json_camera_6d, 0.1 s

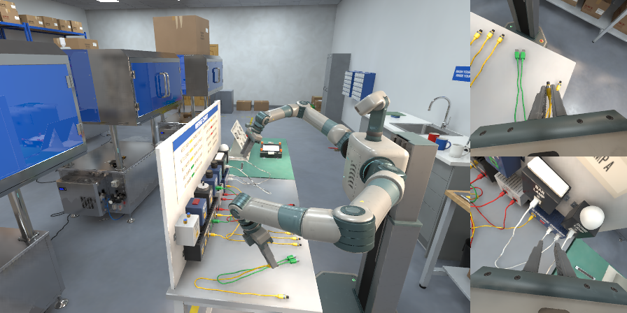R 56 -16 1646, -43 83 37, -36 -53 77, 30. L 133 385 927, 43 85 31, 40 12 -91, 12. Base. Camera 1623, 0 -94 -35
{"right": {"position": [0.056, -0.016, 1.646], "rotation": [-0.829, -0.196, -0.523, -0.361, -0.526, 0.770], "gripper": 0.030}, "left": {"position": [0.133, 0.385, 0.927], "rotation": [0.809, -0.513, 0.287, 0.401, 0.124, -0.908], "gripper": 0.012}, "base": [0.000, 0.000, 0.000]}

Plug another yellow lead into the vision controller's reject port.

{"right": {"position": [0.097, 0.009, 1.613], "rotation": [-0.657, 0.122, -0.744, -0.709, -0.434, 0.556], "gripper": 0.030}, "left": {"position": [0.107, 0.358, 0.922], "rotation": [0.619, -0.429, 0.658, 0.742, 0.045, -0.669], "gripper": 0.000}, "base": [0.000, 0.000, 0.000]}
